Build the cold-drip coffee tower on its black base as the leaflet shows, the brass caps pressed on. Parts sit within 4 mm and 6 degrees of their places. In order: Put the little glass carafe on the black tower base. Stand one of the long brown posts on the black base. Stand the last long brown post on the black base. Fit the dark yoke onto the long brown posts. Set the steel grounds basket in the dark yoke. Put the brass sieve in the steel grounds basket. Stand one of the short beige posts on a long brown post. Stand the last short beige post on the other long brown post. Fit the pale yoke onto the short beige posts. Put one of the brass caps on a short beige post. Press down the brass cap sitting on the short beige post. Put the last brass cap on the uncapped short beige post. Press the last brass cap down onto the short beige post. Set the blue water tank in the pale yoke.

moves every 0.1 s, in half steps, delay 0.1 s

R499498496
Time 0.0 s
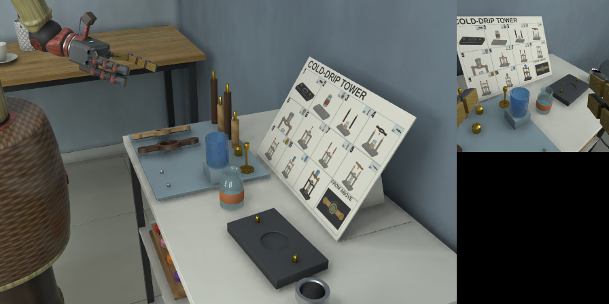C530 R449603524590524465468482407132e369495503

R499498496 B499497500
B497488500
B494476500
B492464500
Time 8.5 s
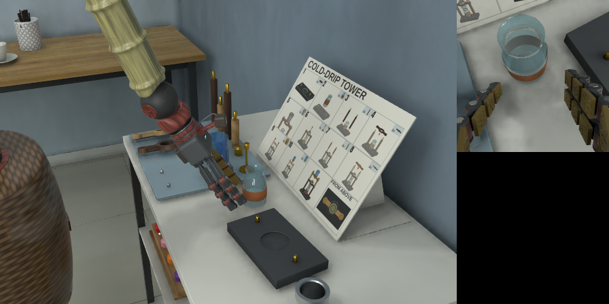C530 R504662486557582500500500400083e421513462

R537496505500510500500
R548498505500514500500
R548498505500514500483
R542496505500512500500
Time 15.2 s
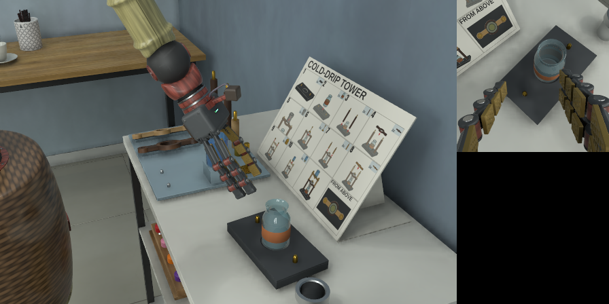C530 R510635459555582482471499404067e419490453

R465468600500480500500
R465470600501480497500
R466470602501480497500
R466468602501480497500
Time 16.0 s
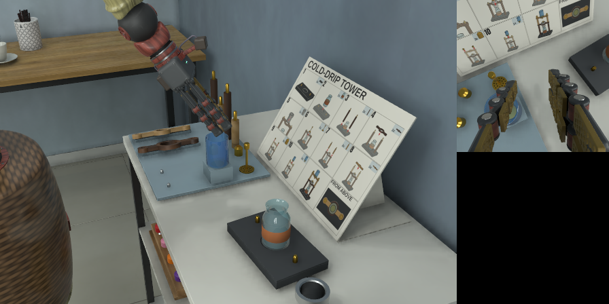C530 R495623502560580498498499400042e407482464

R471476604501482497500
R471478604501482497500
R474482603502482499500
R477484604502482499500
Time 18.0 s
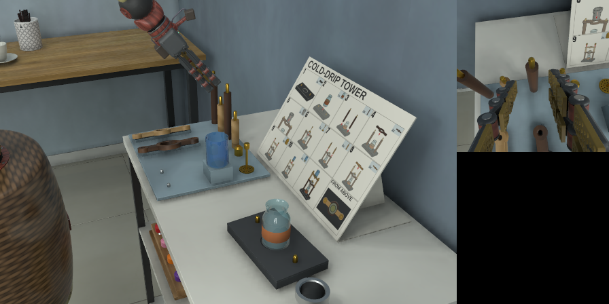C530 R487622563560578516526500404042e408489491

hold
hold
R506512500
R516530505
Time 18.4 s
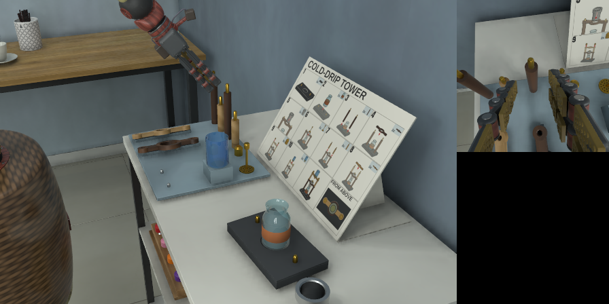C530 R487622562560578516526500404042e408489491

R532552509
R544564513
R550568511
R547560510501498497489
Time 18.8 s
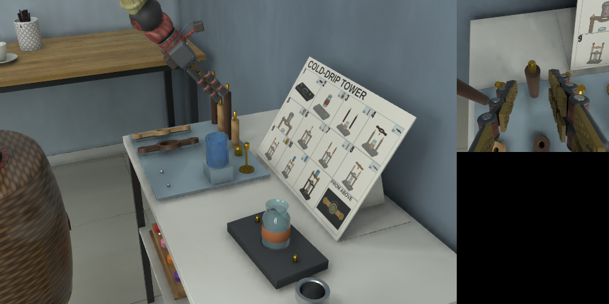C530 R493632565560578516526500403042e414497496

R535544505
R522528503
R511510501
hold
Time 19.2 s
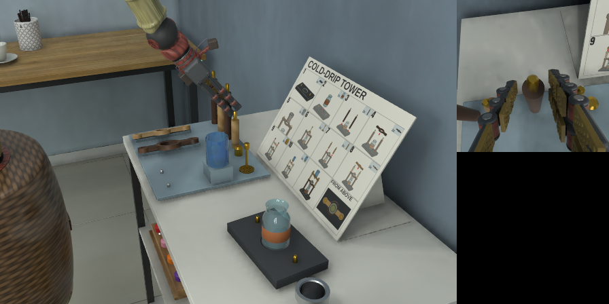C530 R501643567561578517527500404039e420507501

hold
R499496498500500500482
hold
hold
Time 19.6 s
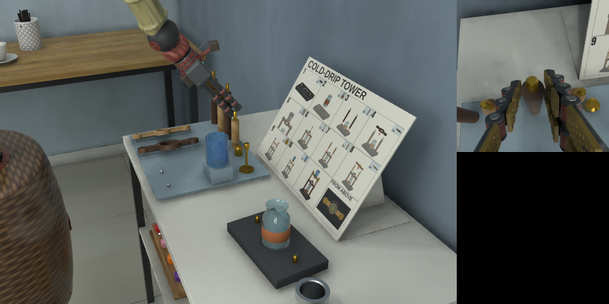C530 R502643567561577517527500404028e420508501

hold
hold
hold
R499496496502500499490
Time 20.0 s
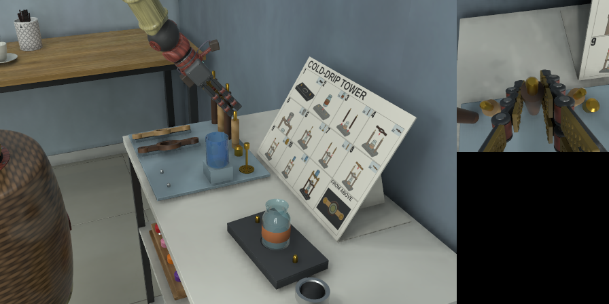C530 R502643567561577516527499404020e421508501

hold
hold
hold
hold
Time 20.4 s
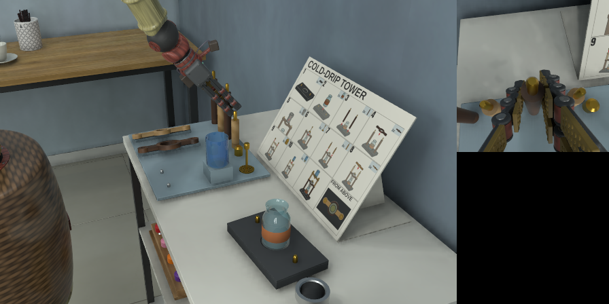C530 R502643567561577517527500404020e420508501

hold
hold
hold
R497496499
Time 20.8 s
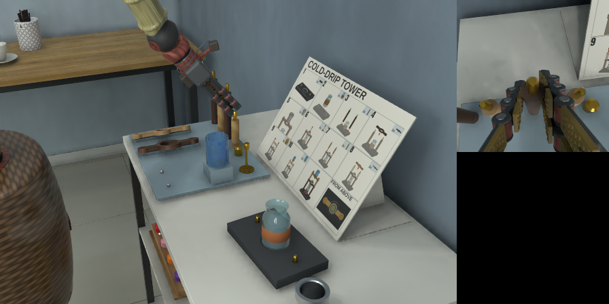C530 R502643567561577517527499404019e420508501

hold
hold
R499476498
R497454497
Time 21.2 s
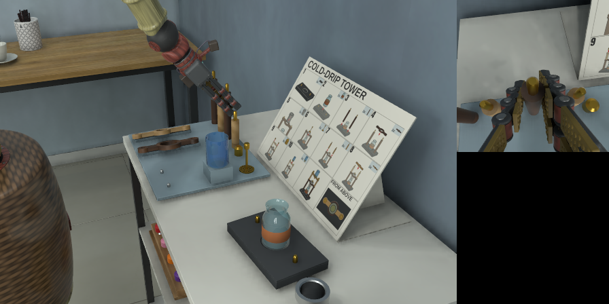C530 R501643567562577516527499404019e420508501

R489430485
R479422467
R471420450500502500500
R468430435499504503500
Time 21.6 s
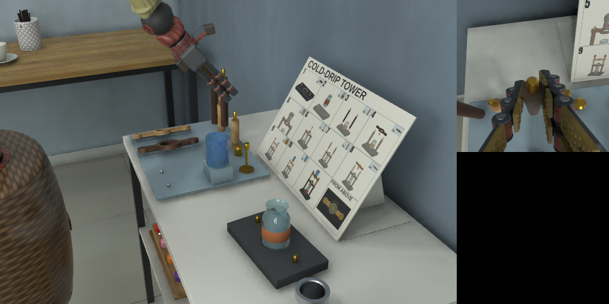C530 R499629563561577518527500404019e416499495

R487444416498508501500
R512458401498514501500
R534470392500518500500
R546476390500518500500
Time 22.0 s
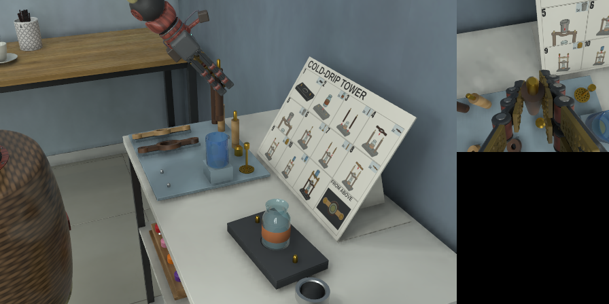C530 R497619546562577513521500402019e411487483

R550482389498520501500
R551484391498520501500
R555486396499520498500
R558488395499520498500
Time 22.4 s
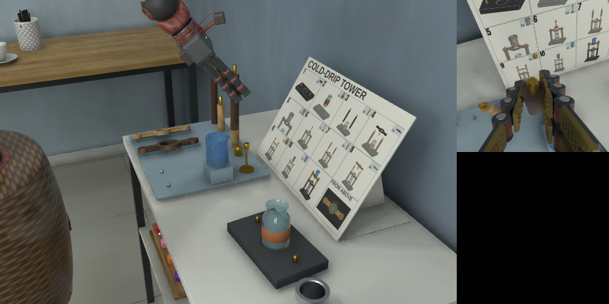C530 R508616524563578505508501400019e413483474

R558490395498522501500
R561490396498522501500
R560490399500520500500
R560492399499520498500
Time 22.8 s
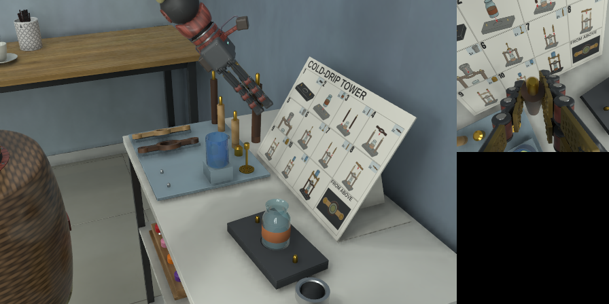C530 R521614502562578496493500400019e418482467

R559490397499520498500
R557494397497518499500
R555498396500518500500
R552498395500520500500
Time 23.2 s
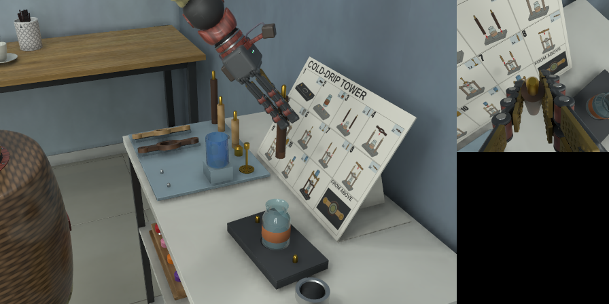C530 R533614481561578488480500402019e425483461

R547500392499520498500
R543504392497518499500
R534510390497518499500
R525516389500518500500
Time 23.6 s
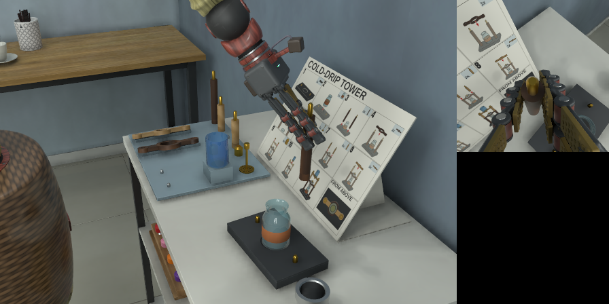C530 R543615459559578480467500406019e431484454

R501528392500518500500
R476540400499516498500
R454548416497514499500
R443552428497512499500
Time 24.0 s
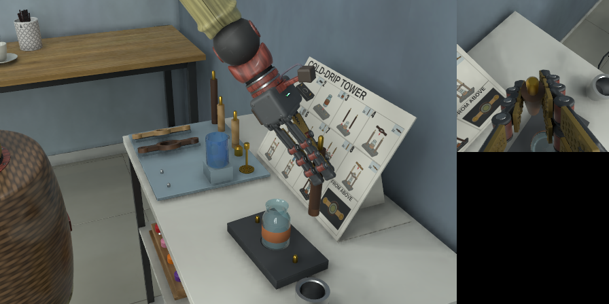C530 R543622437556578473456501410019e435488446

R452548448500510500500
R469536468500506500500
R484518484
hold
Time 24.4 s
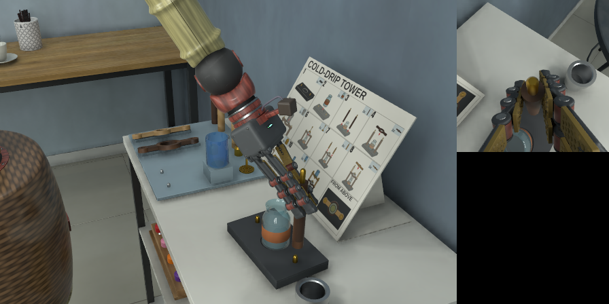C530 R535632427555578469451500413019e434494442

hold
hold
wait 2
R497498503
hold
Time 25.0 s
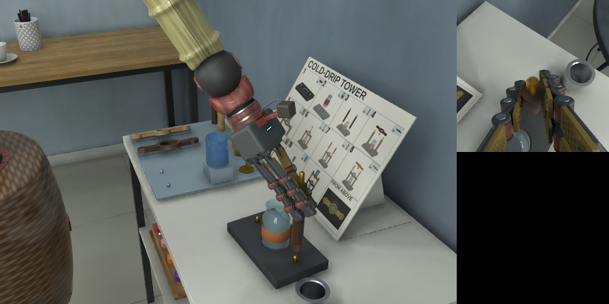C530 R535632426555578469451500413019e433494442

hold
R496494501
hold
hold
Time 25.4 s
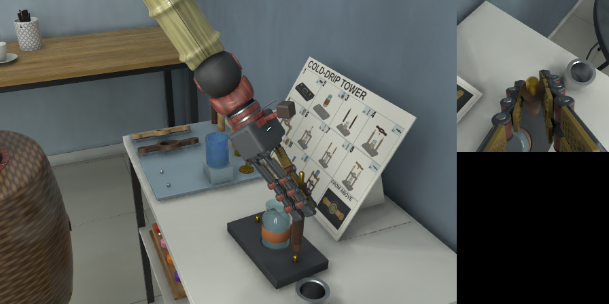C530 R535632427555578469451500413019e433494442

R498508501498502501500
R498518501494502502500
R498524501
R496524499
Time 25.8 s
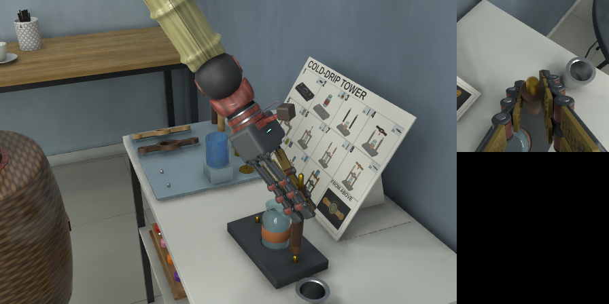C530 R535634427554578468450498413019e435496443

R496522499
R496518499502500499516
R496512501
hold
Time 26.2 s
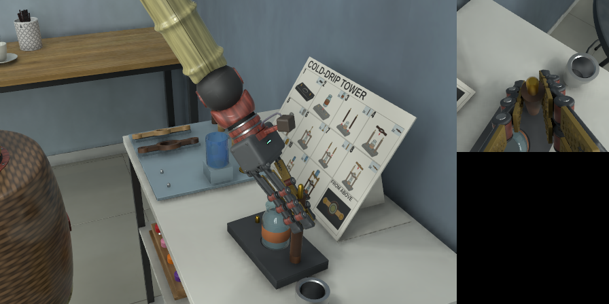C530 R535640427553578467450498413019e437500443

hold
R498498501500500500500
hold
hold
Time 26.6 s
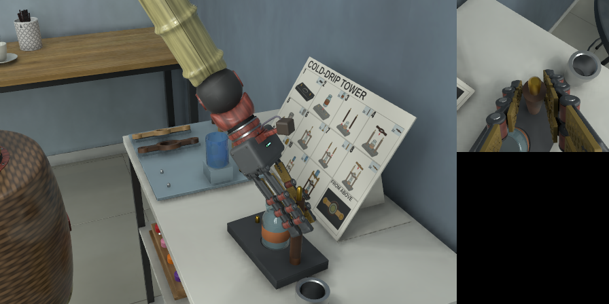C530 R535640427554578467450498413032e437501443

hold
hold
hold
hold
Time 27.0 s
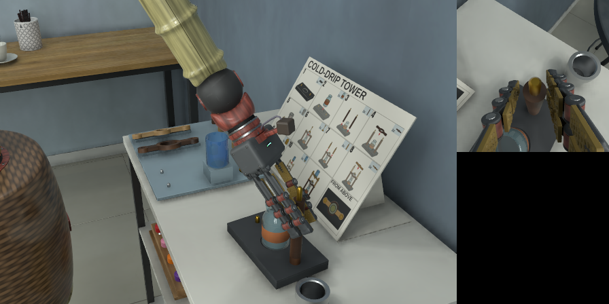C530 R535640427554578467450498413036e437501443

hold
hold
R485480507
R473464515
R461442523
